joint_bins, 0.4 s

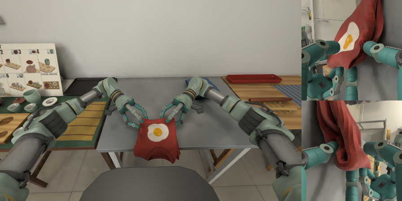R joints 68 30 -72 66 -84 123 82, 453 -87 55, -64 68 -34, 29 63 72, 38, tips 0 -27 147, 23 14 147, -24 13 147. L joints 68 24 -71 65 -82 117 89, 454 31 54, -64 -68 -35, -28 64 -72, 38, tips 0 27 147, 24 -14 147, -24 -14 147. Torso joints 243. Base. Camera 111 -3 485, 74 -2 -67, -3 -100 0

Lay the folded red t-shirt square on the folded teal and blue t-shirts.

131 129 127 127 124 126 121 69 128 128 128 128 128 128 128 128 128 132 128 127 126 124 127 121 69 128 128 128 128 128 128 128 128 128 128 128 128 128
